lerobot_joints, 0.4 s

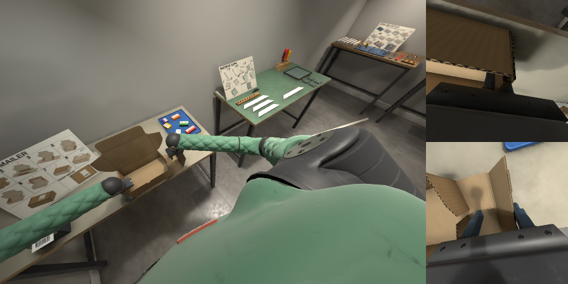R joints 25 37 -51 109 30 -85 53, 669 -167 54, 26 0 -97, -1 -100 0, 64. L joints 60 45 -102 109 31 -63 -96, 662 172 24, 39 0 -92, 1 100 0, 9. Torso joints 932. Base. Camera 120 -46 844, 49 -37 -79, -60 -80 0
{"right_j1.pos": 25.0, "right_j2.pos": 37.0, "right_j3.pos": -51.3, "right_j4.pos": 109.1, "right_j5.pos": 30.1, "right_j6.pos": -85.4, "right_j7.pos": 52.7, "right_grip.pos": 58, "left_j1.pos": 59.6, "left_j2.pos": 45.2, "left_j3.pos": -102.1, "left_j4.pos": 109.5, "left_j5.pos": 31.2, "left_j6.pos": -62.7, "left_j7.pos": -96.4, "left_grip.pos": 8, "t1.pos": 932.0, "forward.pos": 0.0, "left.pos": 0.0, "turn_left.pos": 0.0}

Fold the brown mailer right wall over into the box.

{"right_j1.pos": 25.0, "right_j2.pos": 36.9, "right_j3.pos": -51.1, "right_j4.pos": 109.0, "right_j5.pos": 30.1, "right_j6.pos": -85.2, "right_j7.pos": 52.7, "right_grip.pos": 0, "left_j1.pos": 58.6, "left_j2.pos": 45.1, "left_j3.pos": -102.3, "left_j4.pos": 109.2, "left_j5.pos": 27.2, "left_j6.pos": -62.1, "left_j7.pos": -94.8, "left_grip.pos": 0, "t1.pos": 931.2, "forward.pos": 0.0, "left.pos": -0.1, "turn_left.pos": 0.0}
